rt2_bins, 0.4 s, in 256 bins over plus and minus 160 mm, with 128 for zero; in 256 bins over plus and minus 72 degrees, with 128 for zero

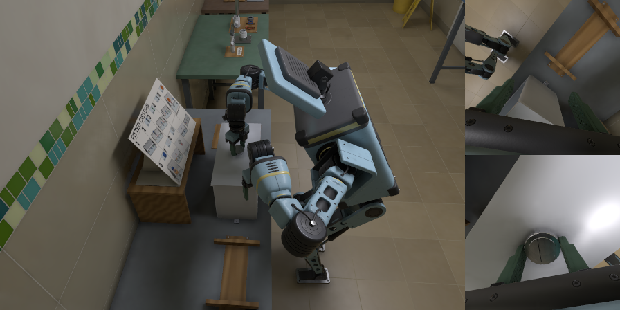R 436 -37 254, 0 0 -100, -58 -82 0, 55. L 338 263 323, 0 0 -100, 89 45 0, 91. Base. Camera 338 1028 1264, 8 -71 -70, -100 -8 -4

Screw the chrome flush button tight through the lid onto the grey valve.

0 128 128 128 128 128 43 142 128 128 128 128 128 128 44 128 128 128
